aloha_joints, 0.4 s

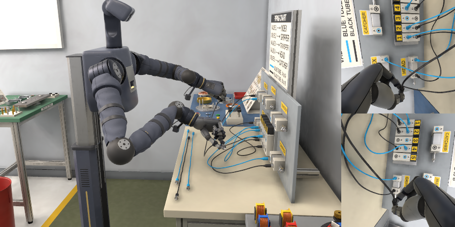R joints 22 45 -43 130 -5 -79 2, 513 -240 145, 49 -60 -63, 79 61 4, 0, tips 13 36 125, 16 58 127, 7 44 65, -10 42 58, -22 41 52. L joints 66 51 -78 130 13 -93 25, 533 237 221, 42 65 -63, -86 50 -5, 1, tips 13 -35 124, 16 -57 126, 7 -45 64, -10 -43 58, -21 -41 52. Torso joints 771. Base. Camera 473 -1475 604, -12 96 -26, 99 11 -3
[1.149, 0.886, -1.354, 2.265, 0.219, -1.623, 0.437, 0.01, 0.013, -0.035, 0.124, 0.016, -0.057, 0.126, 0.007, -0.045, 0.064, -0.010, -0.043, 0.058, -0.021, -0.041, 0.052, 0.382, 0.780, -0.758, 2.267, -0.094, -1.375, 0.028, 0.00, 0.013, 0.036, 0.125, 0.016, 0.058, 0.127, 0.007, 0.044, 0.065, -0.010, 0.042, 0.058, -0.022, 0.041, 0.052, 0.771, 0.000, 0.000, 0.000]

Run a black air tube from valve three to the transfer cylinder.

[1.236, 0.705, -1.371, 2.130, 0.302, -1.477, 0.306, 0.00, 0.015, -0.044, 0.122, 0.017, -0.049, 0.124, 0.007, -0.044, 0.066, -0.010, -0.043, 0.057, -0.021, -0.040, 0.053, 0.483, 0.941, -0.700, 2.237, 0.240, -1.121, -0.135, 0.00, 0.016, 0.053, 0.119, 0.019, 0.041, 0.121, 0.007, 0.044, 0.063, -0.011, 0.043, 0.057, -0.022, 0.041, 0.052, 0.770, 0.000, 0.000, 0.000]
